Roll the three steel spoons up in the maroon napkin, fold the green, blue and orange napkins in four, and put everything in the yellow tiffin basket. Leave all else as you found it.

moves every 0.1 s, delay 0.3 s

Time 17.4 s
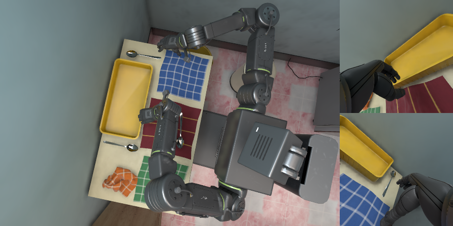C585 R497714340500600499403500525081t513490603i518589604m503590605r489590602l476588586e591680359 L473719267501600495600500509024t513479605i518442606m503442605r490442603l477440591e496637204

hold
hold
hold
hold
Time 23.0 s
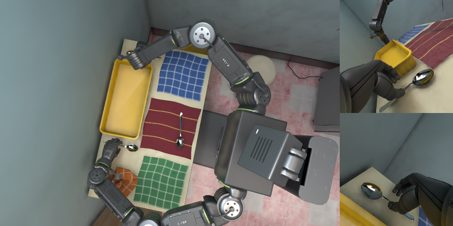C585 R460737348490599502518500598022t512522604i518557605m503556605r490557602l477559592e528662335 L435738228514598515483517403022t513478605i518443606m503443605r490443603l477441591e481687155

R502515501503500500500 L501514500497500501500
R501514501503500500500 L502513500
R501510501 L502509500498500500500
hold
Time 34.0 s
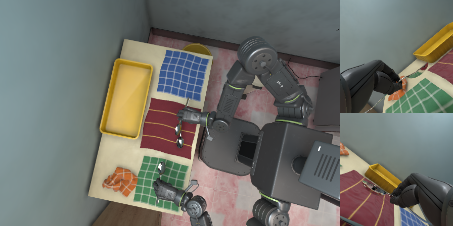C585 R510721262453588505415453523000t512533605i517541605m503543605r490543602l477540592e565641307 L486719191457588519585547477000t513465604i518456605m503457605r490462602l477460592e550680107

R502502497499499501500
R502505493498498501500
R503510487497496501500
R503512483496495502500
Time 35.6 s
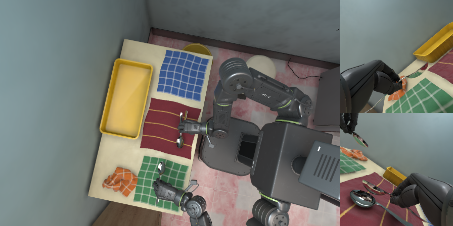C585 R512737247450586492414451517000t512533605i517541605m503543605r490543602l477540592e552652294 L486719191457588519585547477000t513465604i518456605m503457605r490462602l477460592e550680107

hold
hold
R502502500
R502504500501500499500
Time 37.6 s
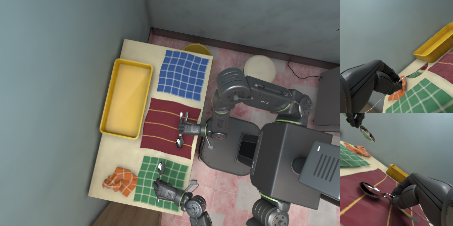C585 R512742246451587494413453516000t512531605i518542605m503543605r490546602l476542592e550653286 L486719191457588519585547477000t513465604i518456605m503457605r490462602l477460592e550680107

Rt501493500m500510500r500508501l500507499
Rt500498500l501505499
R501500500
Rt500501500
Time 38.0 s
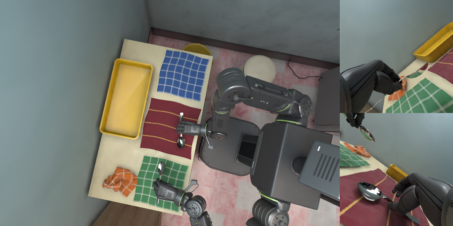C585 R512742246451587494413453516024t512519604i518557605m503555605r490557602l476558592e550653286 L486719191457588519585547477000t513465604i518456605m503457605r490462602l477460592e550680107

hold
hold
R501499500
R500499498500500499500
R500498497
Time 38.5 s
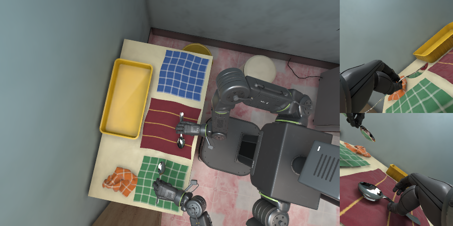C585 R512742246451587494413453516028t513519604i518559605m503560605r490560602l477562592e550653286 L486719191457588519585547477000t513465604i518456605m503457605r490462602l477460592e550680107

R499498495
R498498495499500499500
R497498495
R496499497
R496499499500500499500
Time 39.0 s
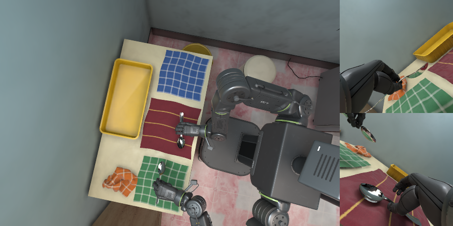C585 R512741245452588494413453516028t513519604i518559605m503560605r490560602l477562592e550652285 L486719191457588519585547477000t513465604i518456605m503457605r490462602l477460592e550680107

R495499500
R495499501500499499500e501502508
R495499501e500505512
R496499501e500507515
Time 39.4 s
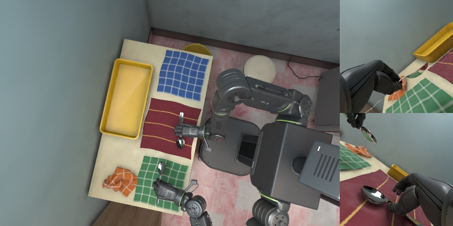C585 R510741244453588494412455516028t513519604i518559605m503560605r490560602l477562592e550652285 L486719191457588519585547477000t513465604i518456605m503457605r490462602l477460592e550680107

R497499501500500499500e500507514
R498500501e499509512
hold
R500499501
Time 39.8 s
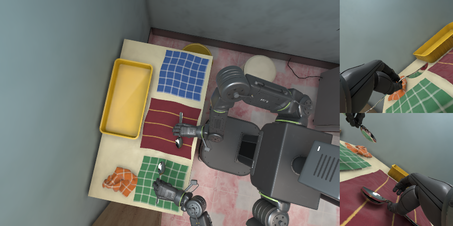C585 R509741244454589493412456515028t513519604i518559605m503560605r490560602l477562592e550653288 L486719191457588519585547477000t513465604i518456605m503457605r490462602l477460592e550680107

hold
R501499501
hold
hold
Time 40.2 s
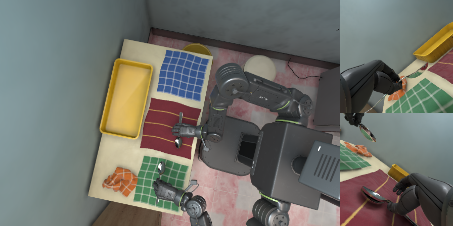C585 R508741244455589494411456516028t513519604i518559605m503560605r490560602l477562592e550655291 L486719191457588519585547477000t513465604i518456605m503457605r490462602l477460592e550680107

R499500501e500503505
R497500502499500499500e501506509
R495499502e501507512
R494499503e501508512
R494499502500500499500e501508512
R494499502500500499500e501509512
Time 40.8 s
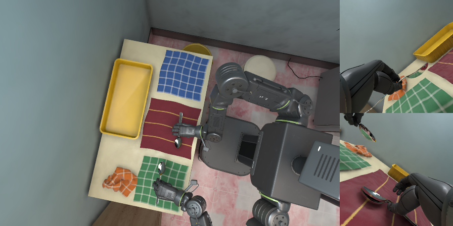C585 R507741244455589493411456516028t513519604i518559605m503560605r490560602l477562592e550656292 L486719191457588519585547477000t513465604i518456605m503457605r490462602l477460592e550680107

R493499502500500498500e502508512
R494499502e501508510
Re501506508
hold
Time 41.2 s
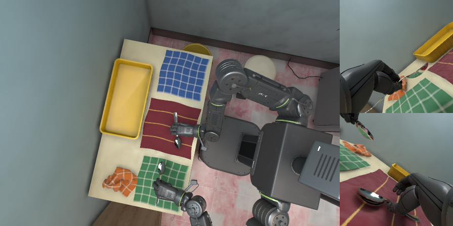C585 R505741244456590493411458516028t513519604i518559605m503560605r490560602l477562592e550658296 L486719191457588519585547477000t513465604i518456605m503457605r490462602l477460592e550680107

hold
hold
hold
hold
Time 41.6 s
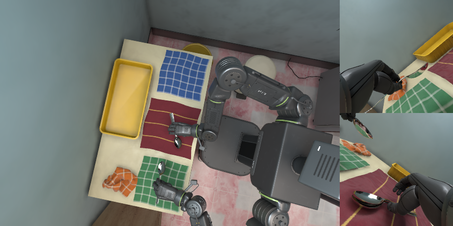C585 R504741245458590493410459516028t513519604i518559605m503560605r490560602l477562592e551660299 L486719191457588519585547477000t513465604i518456605m503457605r490462602l477460592e550680107

R505494501500500499500e503500507
R510487501500500498500
R512476504500501495500
R512468509501501493500
R512467517502502492500e523470521
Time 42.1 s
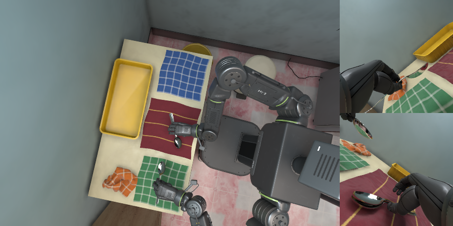C585 R504741245458590493410459516028t513519604i518559605m503560605r490560602l477562592e551660299 L486719191457588519585547477000t513465604i518456605m503457605r490462602l477460592e550680107

R513471526502502491500e527475527
R514479533502503491500
R515486538502503492500
R516491539502503493500
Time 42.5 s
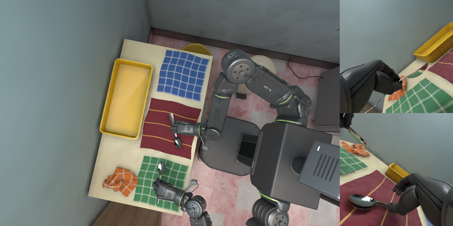C585 R507732247464593494408465517028t513519604i518559605m503560605r490560602l477562592e556653304 L486719191457588519585547477000t513465604i518456605m503457605r490462602l477460592e550681107

R517494540502503493500e530501537
R516496540502503493500e531509540
R516498541501503493500e533518544
R516499541501503493500e535523543
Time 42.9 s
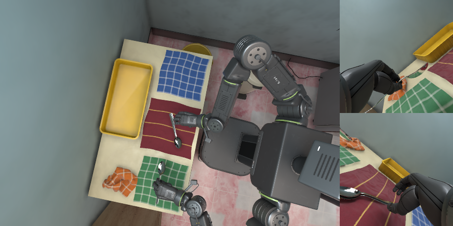C585 R511727257471596497406472518028t513519604i518559605m503560605r490560602l477562592e565647314 L486719191457588519585547477000t513465604i518456605m503457605r490462602l477460592e550681107

R517499541501503493500e537523539
R517499540501503493500e539524536
R517500540501502493500e540522531
R515500536501502494500e537521526
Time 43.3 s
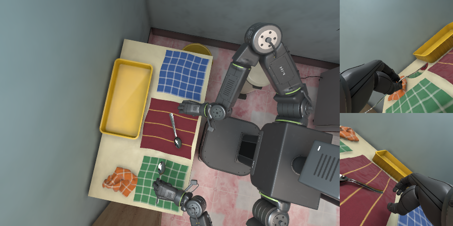C585 R517726272480598499404480522028t513519604i518559605m503560605r490560602l477562592e576651328 L486719191457588519585547477000t513465604i518456605m503457605r490462602l477460592e550680107

R513500532501502495500e533520522
R510499525501502496500
R508499519501501497500
R505499512
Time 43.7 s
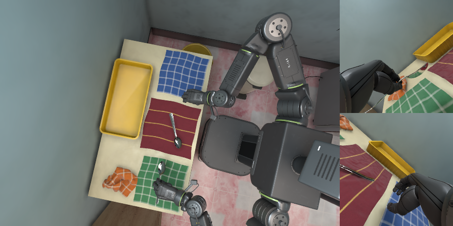C585 R522726283486599501404487524028t513519604i518559605m503560605r490560602l477562592e589659339 L486719191457588519585547477000t513465604i518456605m503457605r490462602l477460592e550681107

hold
hold
hold
hold
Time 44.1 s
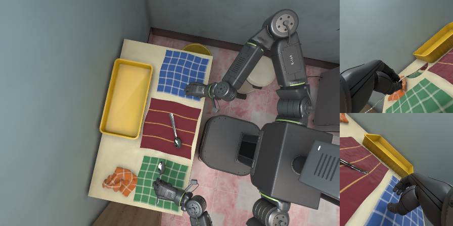C585 R525726292491600502404491525028t513519604i518559605m503560605r490560602l477562592e596663343 L486719191457588519585547477000t513465604i518456605m503457605r490462602l477460592e550680107

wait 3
R501499499
hold
hold
R497500493499500499500t500495500i500505500m500505500r500505500l500505500
R493500485
R488501475497500498500
R485501467497500498500
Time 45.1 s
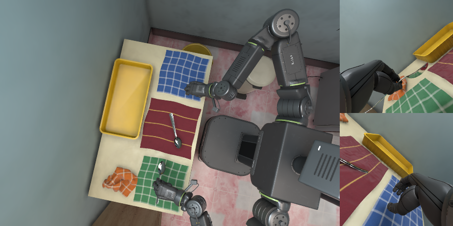C585 R525726292491600502404491525028t513519604i518559605m503560605r490560602l477562592e597663343 L486719191457588519585547477000t513465604i518456605m503457605r490462602l477460592e550680107

R482501463496500497500
R481501461495500497500
R481501460495500497500
R481501460495500497500e463494472
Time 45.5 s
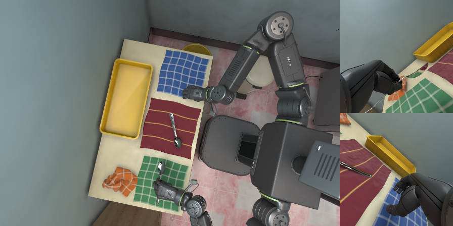C585 R522726286493600500404493525037t512514604i518564605m503565605r490565603l477567592e589661340 L486719191457588519585547477000t513465604i518456605m503457605r490462602l477460592e550680107

R481502460495500497500e465495471
R481502461495500498500
R481503461495500498500
R481504461494500498500
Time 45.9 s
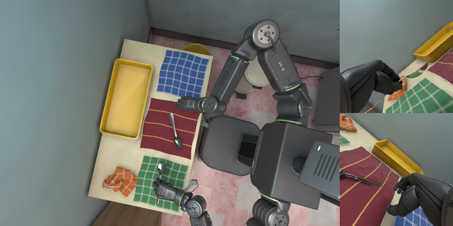C585 R517727274497600496403498526038t513514604i518564605m503565605r490565603l477567592e576659331 L486719191457588519585547477000t513465604i518456605m503457605r490462602l477460592e550680107

R481507462494500497500
R481511464493500498500
R484519469494500498500
R487526475494500499500
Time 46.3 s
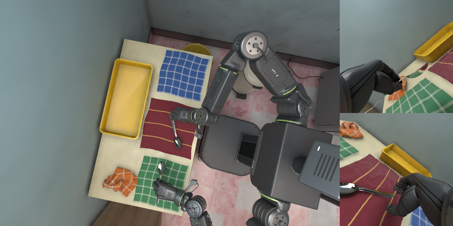C585 R509728260500599490403503526038t513514604i518564605m503565605r490565603l477567592e566658322 L486719191457588519585547477000t513465604i518456605m503457605r490462602l477460592e550681107

R492531484
R496531492
R500526498
R501520500
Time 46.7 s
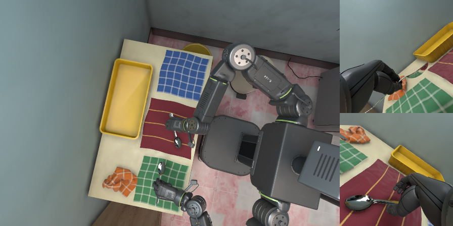C585 R503733248503598483404508525038t513514604i518564605m503565605r490565603l477567592e558663314 L486719191457588519585547477000t513465604i518456605m503457605r490462602l477460592e550680107

R502512501
hold
R501501501500500500500
hold
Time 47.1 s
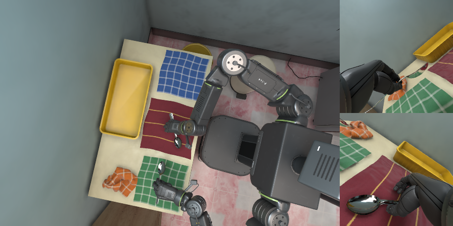C585 R502742246504598481404508525038t513514604i518564605m503565605r490565603l477567592e555669312 L486719191457588519585547477000t513465604i518456605m503457605r490462602l477460592e550681107

hold
hold
R501499500500502500500t500505500i500496500m500495500r500495500l500495500
R502500501500503500500e498498496
R502500501500505500500t500505500i500495500m500495500r500495500l500495500
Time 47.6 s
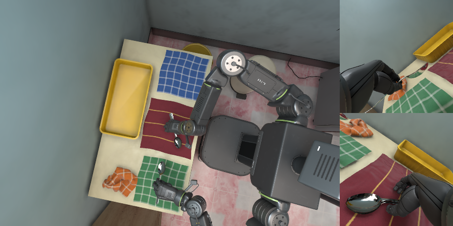C585 R502744246504598481404509525038t513514604i518564605m503565605r490565603l477567592e555670312 L486719191457588519585547477000t513465604i518456605m503457605r490462602l477460592e550681107

R502500501500507500500i500499500m500499500
R502499501500508500500t500505499i500498500
R503499501500508500500i500498500m500499500
R503499501500508500500r500495500l500495500
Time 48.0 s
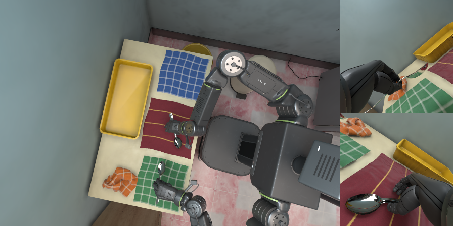C585 R502744246503598481405509529028t513519604i518560605m503559605r490560603l477562592e554669311 L486719191457588519585547477000t513465604i518456605m503457605r490462602l477460592e550680107

R503500501500508500500t500503500i500498500
R503500501500509500500t500498501i500501500r500501500l500501500
R503500501500509500500t500497501r500502499
R503500501500509500500t500497501
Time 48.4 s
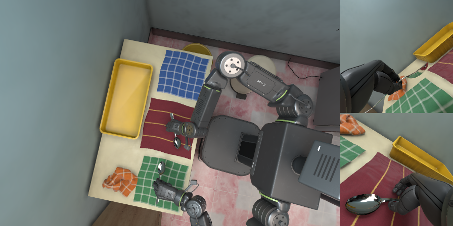C585 R503744246502598481408509537023t513523604i518558605m503559605r490557603l477558592e554669310 L486719191457588519585547477000t513465604i518456605m503457605r490462602l477460592e550680107

R502500501500508500500r500501500
R502500501500508500500e497497493
R502499501500508501500
R503499501500508501500e497491490
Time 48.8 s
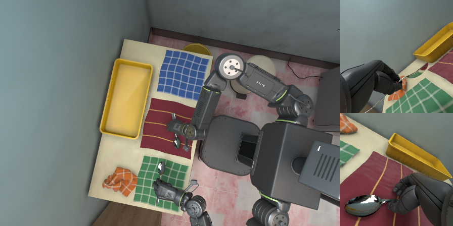C585 R503744247500598481412509546026t512520605i518559605m503559605r490558602l477561592e553670309 L486719191457588519585547477000t513465604i518456605m503457605r490462602l477460592e550680107

R503499502500508500500t500501499
R503499501500508500500e497489489
R502500501500508500500
R502500501500508500500e497489488
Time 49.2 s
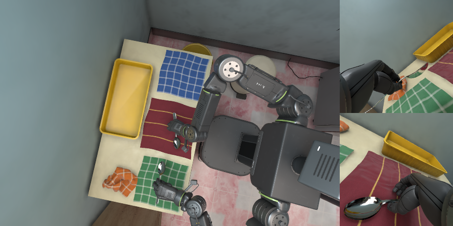C585 R504744247497598481416508554027t512519605i518559605m503559605r490559602l477561592e552669307 L486719191457588519585547477000t513465604i518456605m503457605r490462602l477460592e550680107

R502500501500507500500t501501500
R502499501500506500500
R502499501500504500500t501503500i500499500l500496500
Rt501505500i500498500m500499500r500499500l500495500
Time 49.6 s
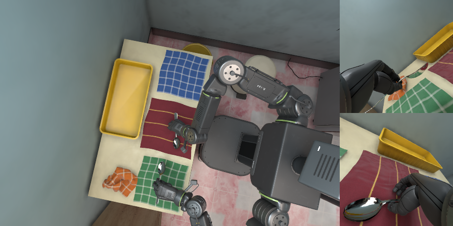C585 R504744247496598481422509562027t512519604i518559605m503559605r490559602l477561592e551666304 L486719191457588519585547477000t513465604i518456605m503457605r490462602l477460592e550680107

Rt501505499
Ri500498500m500498500l500497500
Rl500497500
Rt500500501
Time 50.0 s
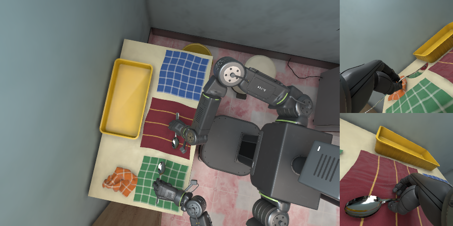C585 R504744247495598481424509565023t512522604i518557605m503558605r490559602l477557592e551664302 L486719191457588519585547477000t513465604i518456605m503457605r490462602l477460592e550680107

Rt500499501
R501500501500502500500
R501500501500504500500t500499500i500502500m500502500l500507500
R501499501500506500500t500499500
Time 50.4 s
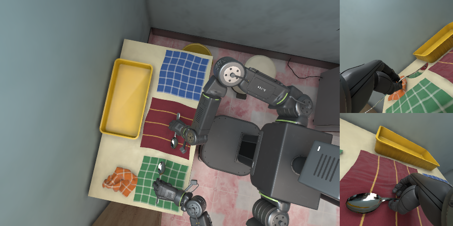C585 R504744247495598482424509565020t513523604i518556605m503556605r490559602l477554592e551664302 L486719191457588519585547477000t513465604i518456605m503457605r490462602l477460592e550680107

R500499501500507500500t500501500i500499500m500499500l500497500e498498494
R500499501500506500500t500501500
hold
hold
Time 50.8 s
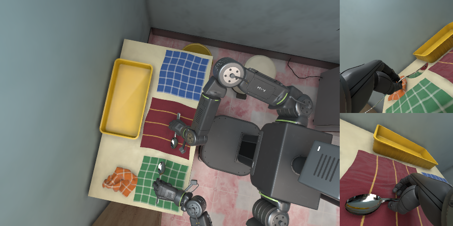C585 R504744247495598482427509568023t512522604i518558605m503558605r490559602l477559592e550664301 L486719191457588519585547477000t513465604i518456605m503457605r490462602l477460592e550680107

R501500500500501501500
hold
hold
hold
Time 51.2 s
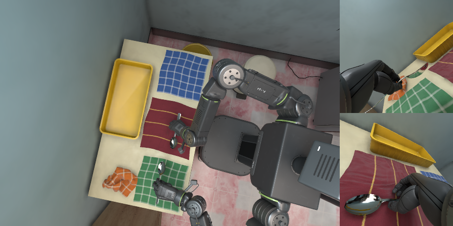C585 R504744247494598482430509571021t512522605i518555605m503556605r490559602l477552592e550664300 L486719191457588519585547477000t513465604i518456605m503457605r490462602l477460592e550680107

Ri500501500
Rt500499500i500502500m500502500r499500500l499503500
R501499501t500496500i500505500m500505500r500503500l499507500
Rt500494500i500506500m500506500r500504500l499511500
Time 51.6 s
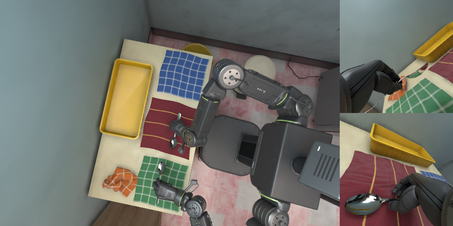C585 R504744247493598482431508572021t512522605i518555605m503556605r490559602l477552592e550664300 L486719191457588519585547477000t513465604i518456605m503457605r490462602l477460592e550680107

Rl500510500
hold
Rm500501500
hold
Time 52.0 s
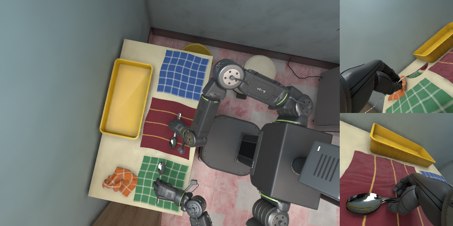C585 R504744247493598482431508572030t512518605i518561605m503561605r490562603l476561592e550664300 L486719191457588519585547477000t513465604i518456605m503457605r490462602l477460592e550680107

R501499501500499500500
R501496501500496500500
R501492501500492500500
R502482502501487500500
R503473505502484500500
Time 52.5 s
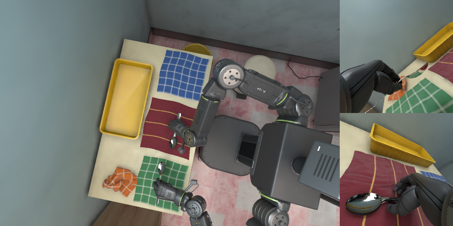C585 R504744247493598482430508571033t512516605i518562605m503562605r490563603l477565592e550664300 L486719191457588519585547477000t513465604i518456605m503457605r490462602l477460592e550680107

R505467511504484500500
R508467518505486499500
R513473526506488499500
R516480533505489499500
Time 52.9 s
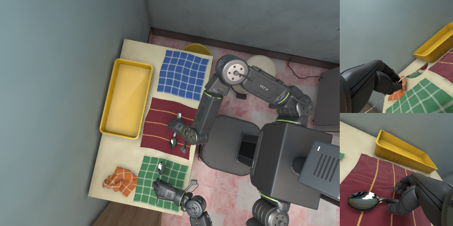C585 R504738248496598483421507561033t512516605i518562605m503562605r490563603l477565592e552661303 L486719191457588519585547477000t513465604i518456605m503457605r490462602l477460592e550680107

R519487538505490500500
R520490540504490500500
R521492540504491500500e533492534
R521494540504491499500
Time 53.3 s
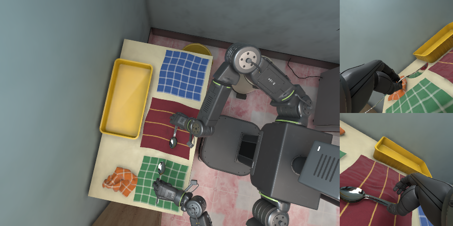C585 R508730257499599488413505550033t512516605i518562605m503562605r490563603l477565592e559654311 L486719191457588519585547477000t513465604i518456605m503457605r490462602l477460592e550680107

R521495540504491500500
R521496540504492500500
R521497540504492500500e540513536
R520497540504492500500e541517534
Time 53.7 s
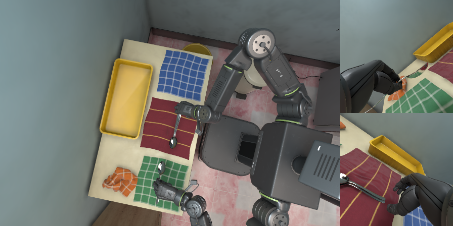C585 R514728270499600493408502540034t512516605i518562605m503562605r490563603l477565592e570651322 L486719191457588519585547477000t513465604i518456605m503457605r490462602l477460592e550680107

R519497536504493500500e540518531
R517497532503494500500e537518526
R514498525502495500500e531517520
R510498519502496500500e524514515
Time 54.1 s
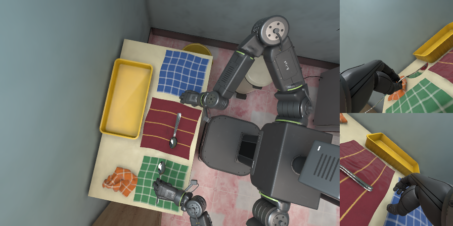C585 R521727283500600497405501532034t512516605i518562605m503562605r490563603l477565592e583654334 L486719191457588519585547477000t513465604i518456605m503457605r490462602l477460592e550681107

R506499511e513510508
hold
hold
hold
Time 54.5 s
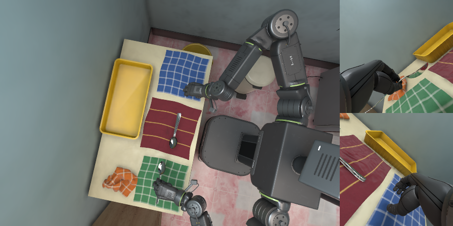C585 R525726291499600499403500526034t512516605i518562605m503562605r490563603l477565592e594660341 L486719191457588519585547477000t513465604i518456605m503457605r490462602l477460592e550680107

L503499507
L506500515
L510500526
L513500533
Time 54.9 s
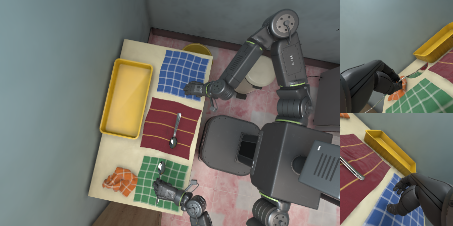C585 R525726292500600500403500526034t512516605i518562605m503562605r490563603l477565592e595661342 L486719191457588519585547477000t513465604i518456605m503457605r490462602l477460592e550680107

L514500538500500501500
L515501540e465497533
L515501540e465495538
L515501540
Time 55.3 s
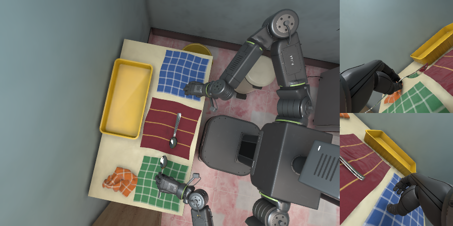C585 R525726292500600500403500526034t512516605i518562605m503562605r490563603l477565592e595661342 L488719199457588519585547477000t513465604i518456605m503457605r490462602l477460592e544680111

L515500540
L516502541501501501500e470490545
L516502541e473467555
L516502540501502501500e478445562
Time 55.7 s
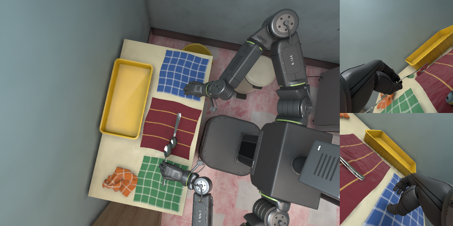C585 R525726292500600500403500526034t512516605i518562605m503562605r490563603l477565592e595661342 L493719212456588518585548477000t513465604i518456605m503457605r490462602l477460592e533679122

L515503539500502501500e485439568
L514503537499503501500e492446568
L514506537499503501500e496459566
R501499500 L514507537500504501500e498473560
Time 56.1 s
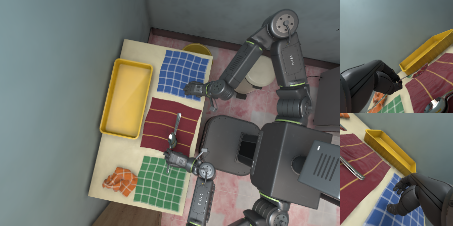C585 R525726292500600500403500526034t512516605i518562605m503562605r490563603l477565592e595661342 L498720226455587520584549477000t513465604i518456605m503457605r490462602l477460592e524671139

L515510537500505501500e499485555
L515514535500505500500e500494551
L514520531500505500500e500501547
L512526526500504500500e501505545
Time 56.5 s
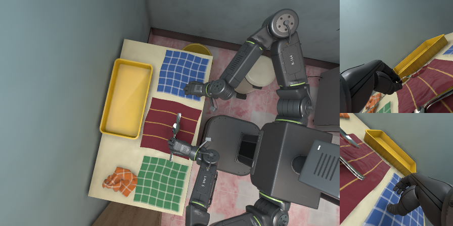C585 R525726292500600500403500526034t512516605i518562605m503562605r490563603l477565592e595661342 L502723239455587521583550473000t513465604i518456605m503457605r490462602l477460592e521656160

L508529518e501508539
L505528511500502500500e502508533
L503524505e502507525
L502518502e501506517
